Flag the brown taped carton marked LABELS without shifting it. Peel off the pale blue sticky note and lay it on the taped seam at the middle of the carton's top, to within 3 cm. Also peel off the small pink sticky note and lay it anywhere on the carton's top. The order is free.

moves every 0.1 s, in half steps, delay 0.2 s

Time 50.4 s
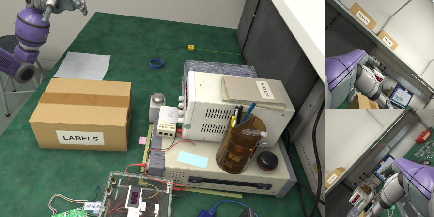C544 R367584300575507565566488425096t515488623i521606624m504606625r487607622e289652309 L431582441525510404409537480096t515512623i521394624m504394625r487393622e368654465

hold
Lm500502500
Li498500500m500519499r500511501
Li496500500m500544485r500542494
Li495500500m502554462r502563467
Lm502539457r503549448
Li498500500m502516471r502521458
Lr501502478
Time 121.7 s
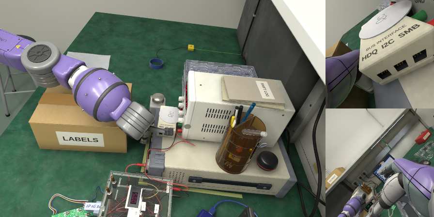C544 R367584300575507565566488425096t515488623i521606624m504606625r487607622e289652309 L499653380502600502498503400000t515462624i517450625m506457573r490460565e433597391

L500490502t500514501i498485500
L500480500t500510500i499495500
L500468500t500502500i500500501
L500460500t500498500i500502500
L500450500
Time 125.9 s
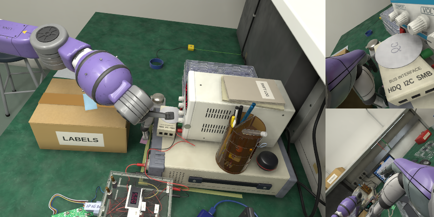C544 R367584300575507565566488425096t515488623i521606624m504606625r487607622e289652309 L501645382509600500498501400027t516482607i516424608m506457574r490460566e436589401

L500526498
L500528500
L500528502
L500526500
L500522500
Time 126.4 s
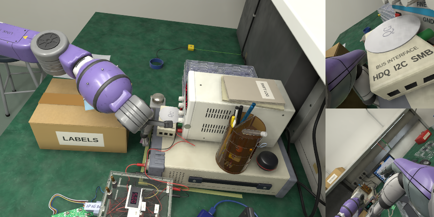C544 R367584300575507565566488425096t515488623i521606624m504606625r487607622e289652309 L501652382509600500498501400027t517482607i516423607m506457574r490460566e436593400

L500518498
L500516500
L500514500
L500512500
L500508500
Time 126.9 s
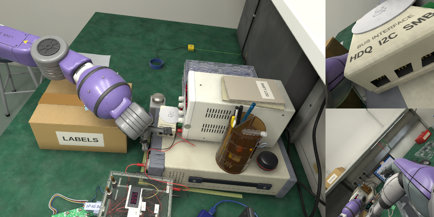C544 R367584300575507565566488425096t515488623i521606624m504606625r487607622e289652309 L501657382509600500498500400027t517482607i516423607m506457574r490460566e436596398

Lt499501500
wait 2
L498504500
L496504499502502502500t500498500i500503500
Lt500496500i500505500
Lt500496500
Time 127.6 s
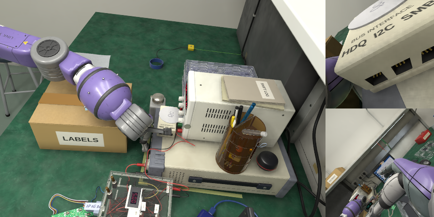C544 R367584300575507565566488425096t515488623i521606624m504606625r487607622e289652309 L501658382509600500498500400027t516482606i516423607m506457574r490460566e436597398

Lt500496500i500505500
Li500505500
Li500505500
Lt500503500i501505500
L499502504i501505500
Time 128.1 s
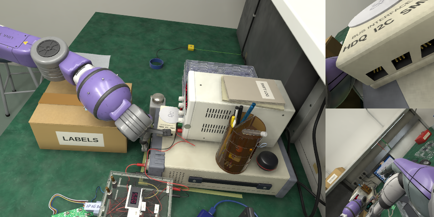C544 R367584300575507565566488425096t515488623i521606624m504606625r487607622e289652309 L501658382508600500497500400020t517478606i517431607m506457574r490460566e436597398

Li501505500
Li500505501
Li500505500
Li500505500
Li500505500
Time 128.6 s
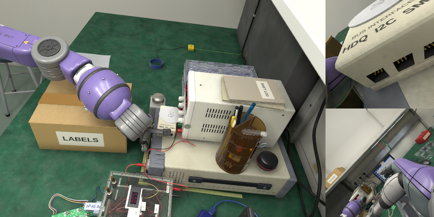C544 R367584300575507565566488425096t515488623i521606624m504606625r487607622e289652309 L501658382508600500497501400018t517480606i518438608m506457574r490460566e436597399

Li500505500
Li500505500
Li500505500
Lt499499500i500501499
Lt500498500i500500499m500500498r500500498
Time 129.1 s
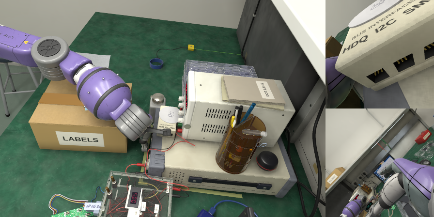C544 R367584300575507565566488425096t515488623i521606624m504606625r487607622e289652309 L501658382508600501497501400015t517481606i519446608m506457574r490460566e436597399

Lt500498500m500500497r500500497
Li500501500m500500497r500500497
Lt500499500m500500497r500499498
Lr500499498
Lt500498500
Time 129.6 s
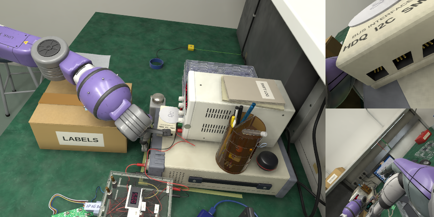C544 R367584300575507565566488425096t515488623i521606624m504606625r487607622e289652309 L501658382508600500497501400012t517479606i519448607m506457571r490460563e436597399

hold
Li500501500
hold
L500502500t500499500i500501500
Li500501500
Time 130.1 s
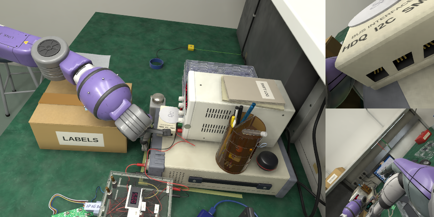C544 R367584300575507565566488425096t515488623i521606624m504606625r487607622e289652309 L501658382508600500497501400010t517477606i519449607m506457569r490459562e436597399

Lt500499500
Li500501500
L500496498498500500500t499500501i499496501m500500501r500500501
L499490496496500501500t498503501i498485502m500500502r500501503
L499478496t498506501i497480501m500500505r500501504
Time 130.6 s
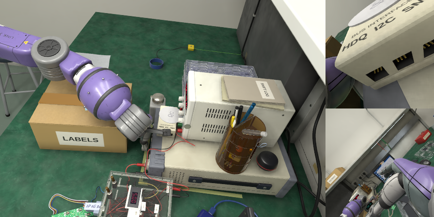C544 R367584300575507565566488425096t515488623i521606624m504606625r487607622e289652309 L501658382508600500497501400008t517476606i519449607m506457569r490459562e436597399

L498466498i498480499m500501503
L498448500i499488499m500500502r500500502e504464511
L498434500t500501500
L498424498498500502500m500499501
L498428498t501501499
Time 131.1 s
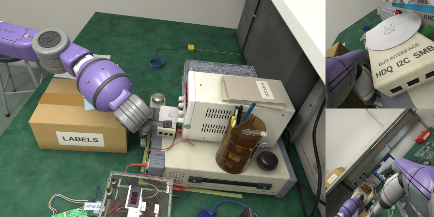C544 R367584300575507565566488425096t515488623i521606624m504606625r487607622e289652309 L500649382507600499497499400026t515482607i516424607m506457574r490460566e436592401

L498442500
L498458500t501500500
L500476500
hold
hold
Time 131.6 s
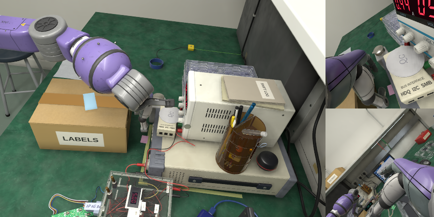C544 R367584300575507565566488425096t515488623i521606624m504606625r487607622e289652309 L500634381507600497497498400028t516482606i516424607m506456574r490460566e437584403

hold
L502520502500502500500
L503542505
L505562507498502498500
L505570505
L503572505498500498500
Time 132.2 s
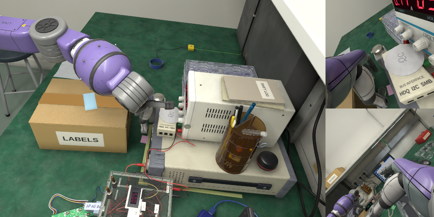C544 R367584300575507565566488425096t515488623i521606624m504606625r487607622e289651309 L500638382506600498496498400027t516482607i516424607m506456574r490460566e437585403

L504566501499500496500
L502550500
L502536500
L502524500e497506491
L500518498
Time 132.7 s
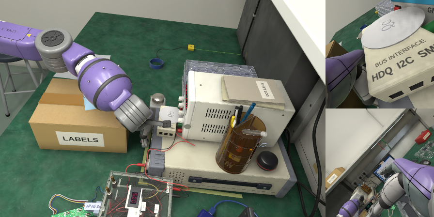C544 R367584300575507565566488425096t515488623i521606624m504606625r487607622e289651309 L501655383509600497495497400027t516482607i516424607m506456574r490460566e437594404

L500508500
hold
L500504500
Li499499501
Lt500497500i499502501
Lt500495500i500504501
hold
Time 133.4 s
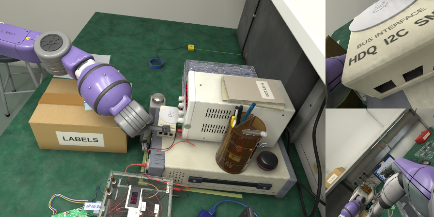C544 R367584300575507565566488425096t515488623i521606624m504606625r487607622e289651309 L502658383510599497495497400027t516482607i517424607m506456574r490460566e437595402

Li500504501
Li500504501
Lt500503500i501504501
Li501504501
Li501504501
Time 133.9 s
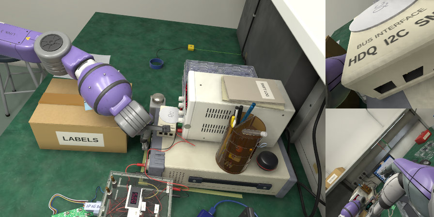C544 R367584300575507565566488425096t515488623i521606624m504606625r487607622e289651309 L502658383510599497496497400020t516478607i517429607m506456574r490460566e437595402

Li500505501
Lt500501500
Li500505500
Li500505500
Li501505501
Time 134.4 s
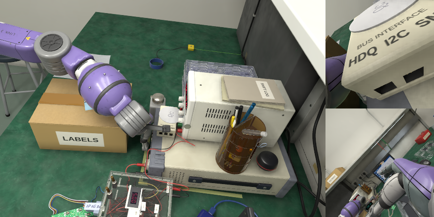C544 R367584300575507565566488425096t515488623i521606624m504606625r487607622e289651309 L502658383510599497496497400020t516481607i518435608m506456574r490460566e437595403

Li500504501
Li500504501
Li500505500
Li501505500
Li501505500
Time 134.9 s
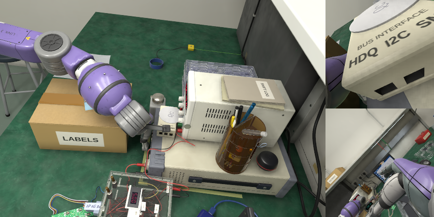C544 R367584300575507565566488425096t515488623i521606624m504606625r487607622e289651309 L502658383510599497496497400018t516481607i518441608m506456574r490460566e437595403

Li500504501
Lt500497500i500501500m500500499r500500499
Lt500495499i500501499m500500497r500500497
Lt500495499i500501499m500500497
Lm500500497r500500497
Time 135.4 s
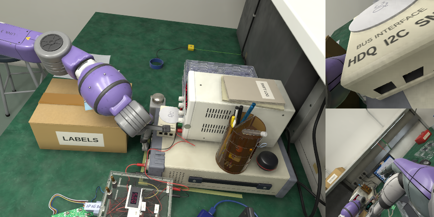C544 R367584300575507565566488425096t515488623i521606624m504606625r487607622e289651309 L502658383510599497496497400014t516481607i519448607m506456574r490460566e437595403

Lt500497500i500501500m500500497r500500497
Li500502500m500500497r500500497
L500500500t501498500m500500497r500499498
L500492500
L498482498t501498500
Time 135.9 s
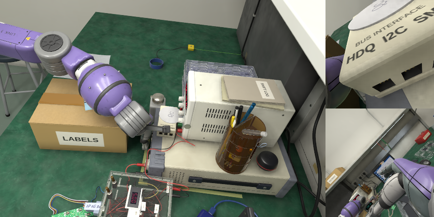C544 R367584300575507565566488425096t515488623i521606624m504606625r487607622e289651309 L502659382509599496495497400007t516475606i520450606m507456569r490460561e437595402

L498468498500502502500i500500501m500500501r500500501
L496454497497502504500t500499500
L494436497495500507500t500496500i499498501m499500507r500501506
L495432495495500507500t500495501
L496456497t500495500
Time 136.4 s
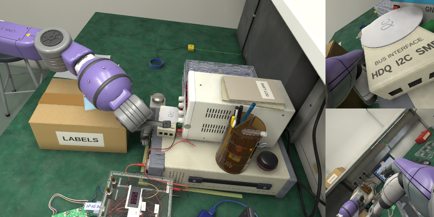C544 R367584300575507565566488425096t515488623i521606624m504606625r487607622e289651309 L501652382508600495495496400004t517472606i520451607m507456568r490459561e437592404

Lt500495500m500500501
L502502500t500495500
Lt500495500i500501500
Lt500495500
L500498500t500495500
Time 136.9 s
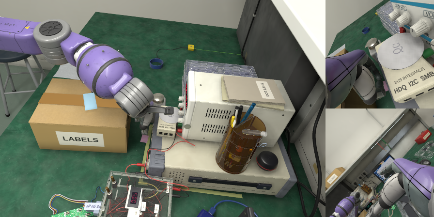C544 R367584300575507565566488425096t515488623i521606624m504606625r487607622e289651309 L500643381505600493495493400000t517465607i519449608m506457574r490460566e437588405

L499484496498502502500t500495500
L496468489493502505500t500499499i500502499
L490456478488504510500t501498498i501503498m500500498r500500498
L484450463485506514500m500500497r500500497
L479450456483508513500m500500497r500500497
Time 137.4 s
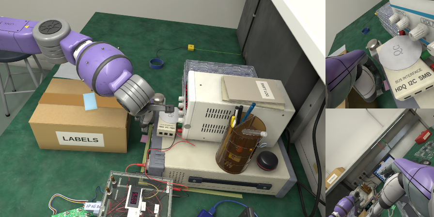C544 R367584300575507565566488425096t515488623i521606624m504606625r487607622e289651309 L500640380503600491494491401000t517460607i519448608m506457574r490460566e437586405

L480454454483506513500m500500497r500500497
L484466465486504512500r500499498
L488478474490504508500m500500498r500499498
L494490487
L499496496
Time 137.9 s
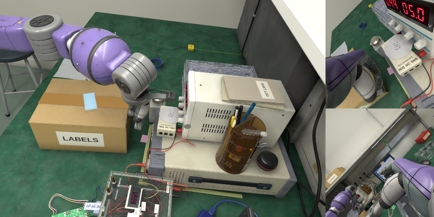C544 R367584300575507565566488425096t515488623i521606624m504606625r487607622e289651309 L495628369491597477491476403000t518460606i520449608m506457569r490459562e435581398

hold
hold
Li500501499
Lt510496501i499495503m500500505r500500501
Lt531482498i497465514m499495531r500504515
Lt541467489i501427503m497457555r498483549
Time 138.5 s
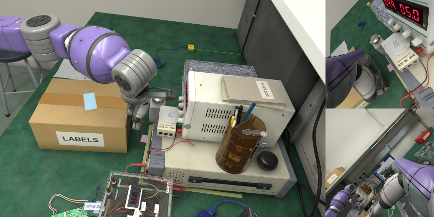C544 R367584300575507565566488425096t515488623i521606624m504606625r487607622e289651309 L494626368489596475490474404000t518460606i520449608m506457568r490459561e435580397

Lt533456477i507426488m495402534r494433555
Lt510455470i508450477m495400499r493400520
Lt497467475i506479484m503439477r495422489
Lt492483485i503496496m504489492r498465482
Lt493496499i502505505m503507505r500491493
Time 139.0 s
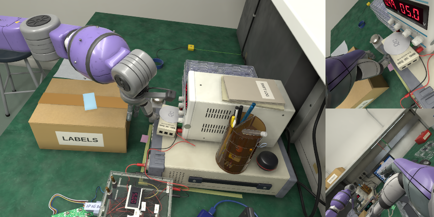C544 R367584300575507565566488425096t515488623i521606624m504606625r487607622e289651309 L494626367489596476490474404031t563412588i523365605m501367619r485396621e435580397

Lt495508510i502513512m501550520r501522513
Lt492516516i503518514m501594496r504576511
Lt484520516i502520513m501590454r507597472
Lt481516510m501551442r506566443
Lt486507503i500508504m500512465r503522448
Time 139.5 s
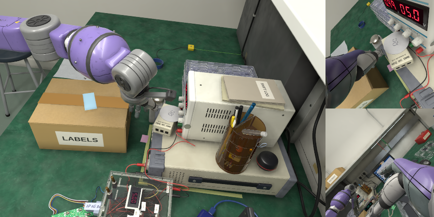C544 R367584300575507565566488425096t515488623i521606624m504606625r487607622e289651309 L494626368489596476490474404000t552405585i528372612m505410626r484396620e435580397

Lt494503499i500506503m500501490r500501477
Lt499503502m500499494
L500504500500502502500t500503502m500499495
L500522502497504506500t500502501
L499542504495508507500
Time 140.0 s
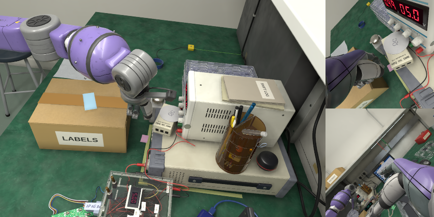C544 R367584300575507565566488425096t515488623i521606624m504606625r487607622e289651309 L494626368489596476490474404000t533420593i529389621m505460567r490462559e435580397

L501558506495510507500
L501566506495510507500
L499566504495508507500
L498558502497506506500
L498546502
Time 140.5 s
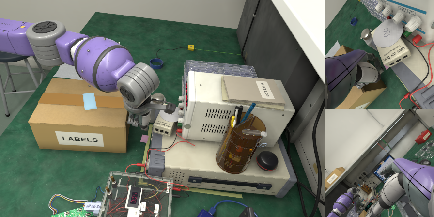C544 R367584300575507565566488425096t515488623i521606624m504606625r487607622e289651309 L494638369482595473485470406000t533422594i529390621m505460564r490462559e436586399

L500532502498502500500
L500522502
L500516502
L500508498
hold
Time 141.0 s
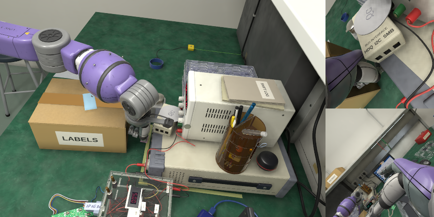C544 R367584300575507565566488425096t515488623i521606624m504606625r487607622e289651309 L493649369479593472483468407000t533422594i529390621m505460564r490462559e436591401

hold
L500506500
hold
L501504496i500501500
L500504490
L499502482
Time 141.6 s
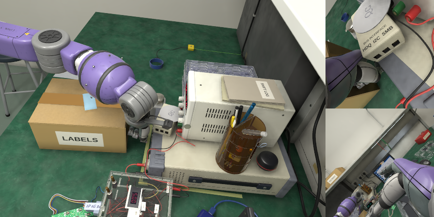C544 R367584300575507565566488425096t515488623i521606624m504606625r487607622e288651309 L493649369479594472483469407000t533422594i528390621m505460564r490462559e436592401

L497502473496500501500i501503501
L497502469494504501500
L497500469492506499500i501503502
L495500469494510499500
L491502468496514501500i501505502
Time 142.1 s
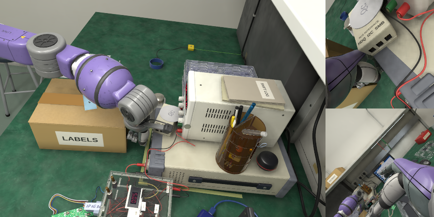C544 R367584300575507565566488425096t515488623i521606624m504606625r487607622e289651309 L493649364479593471482467407000t533422594i528388620m505460564r490462559e435592395

L489502468497520504500i501506502
L489502470497522504500
L491504472498518502500
L494504475498512498500i500505502
L498506477501502494500
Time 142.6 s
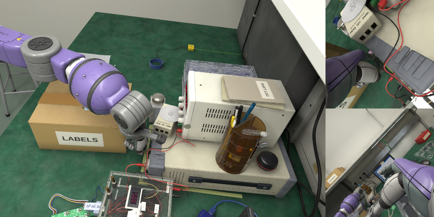C544 R367584300575507565566488425096t515488623i521606624m504606625r487607622e289651309 L491649357475593473470465411000t533422594i529389621m505460564r490462559e433592391

L500508476504490491500
L500510476505480485500
L500510476503474480500i500503501e495498491
L499508482499472482500
L497506483497474485500i500503500
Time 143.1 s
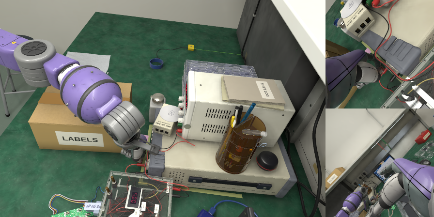C544 R367584300575507565566488425096t515488623i521606624m504606625r487607622e289651309 L491650351483595475470471409000t533422594i529391622m505460564r490462559e431593386

L492504486494480491500i500502500
L488502490491486494500
L485500493491490496500i498503501
L483500495494494497500
L489502496
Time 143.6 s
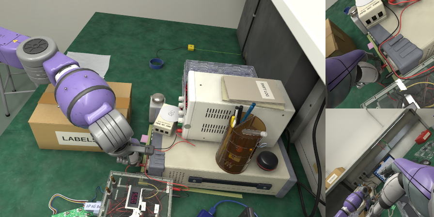C544 R367584300575507565566488425096t515488623i521606624m504606625r487607622e289651309 L490651347501596472485472405000t533422594i531391621m505460564r490462559e433591389

Li497503501
hold
Li498501501
L498498500498500502500i498501501
L500480498495498505500
L504458501494498509500i498500500
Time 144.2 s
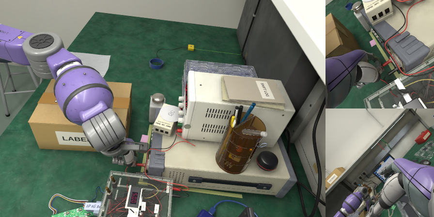C544 R367584300575507565566488425096t515488623i521606624m504606625r487607622e289651309 L488650347503595470487471405000t533422594i529392622m505460564r490462559e434591393

L507434505489500514500i501498499
L514422515483504517500
L523420530476506518500
L526434547477508516500i501499500
L525472563481510515500
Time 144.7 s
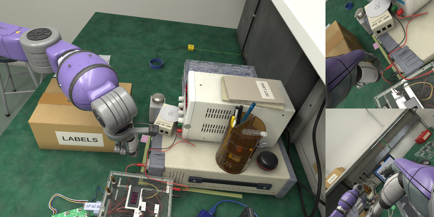C544 R367584300575507565566488425096t515488623i521606624m504606625r487607622e289651309 L489638347494592462490462408000t533422594i528391621m505460564r490462559e434586393

L521510575488510512500
L513540573497508508500
L507550566504506503500e512518567
L500552557508504499500e508518560
L497552550511504498500e505518550
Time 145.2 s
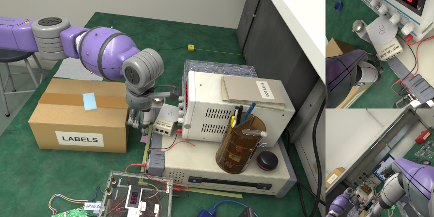C544 R367584300575507565566488425096t515488623i521606624m504606625r487607622e288651309 L494633364480585451488448415000t533422594i529390621m505460564r490462559e437585406

L497544538
L500532522504502499500
L500522512
L499514504
L500508500
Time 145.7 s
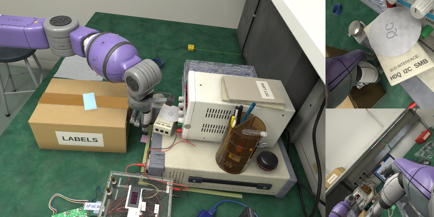C544 R367584300575507565566488425096t515488623i521606624m504606625r487607622e289651309 L494645375479588457485454413000t533422594i529390621m505460564r490462559e438589417

hold
hold
L500502500
hold
L499502496
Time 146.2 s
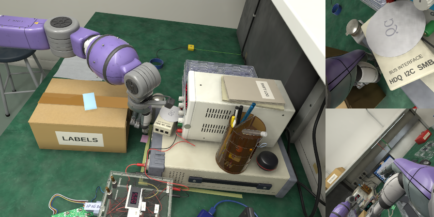C544 R367584300575507565566488425096t515488623i521606624m504606625r487607622e289651309 L494647376479588458485454412000t533422594i529390621m505460564r490462559e439590418

L500504490500500502500
L499504484
L500504480
L498504475498500502500i500503501
L499502473497500504500i500504501
L497502471497500504500
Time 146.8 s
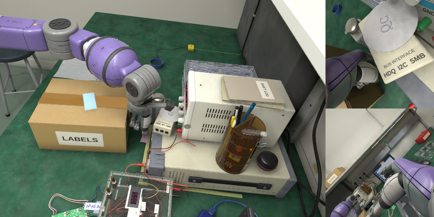C544 R367584300575507565566488425096t515488623i521606624m504606625r487607622e289651309 L494647374479588458485455412000t533422594i529388621m505460564r490462559e438590415

L499502471497498504500i500504501
L499502471i500503501
L499502471498498502500i500503501
L497502473498498502500i500503501
L497502473496498501500
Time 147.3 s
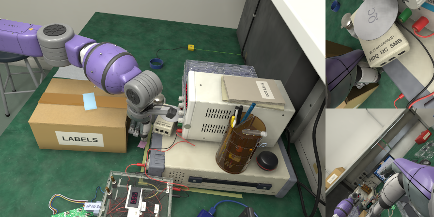C544 R367584300575507565566488425096t515488623i521606624m504606625r487607622e289651309 L494647367478588457487454412000t533422594i528391621m505460564r490462559e437590406

L497500473493502503500i501503501
L496500475493506503500
L496500477494508501500
L494500479494512501500
L493500481496514501500i500501501
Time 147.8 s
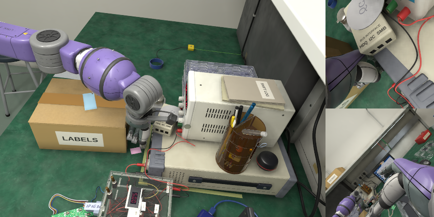C544 R367584300575507565566488425096t515488623i521606624m504606625r487607622e289651309 L493647360476586455488452413000t533422594i529393622m505460564r490462559e436591398

L491502480498514502500i500500501
L492504478502512500500i500499500
L492504478502512498500i500499500
L493504483500514500500
L494500487496514501500
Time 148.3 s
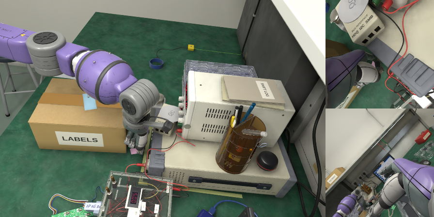C544 R367584300575507565566488425096t515488623i521606624m504606625r487607622e288651309 L491646355471586457478450416000t533422594i529391622m505460564r490462559e435591394

L497482491
L502462498
L504442503
L501434504500498500500i500500499
L499432508505492497500
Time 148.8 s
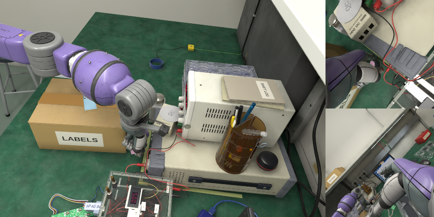C544 R367584300575507565566488425096t515488623i521606624m504606625r487607622e288651309 L490643353468585459471450418000t533422594i529390622m505460564r490462559e434589393

L496436511507488493500
L496452513508488491500e508470534
L496468511507490493500
L497486508
L500496502500498500500
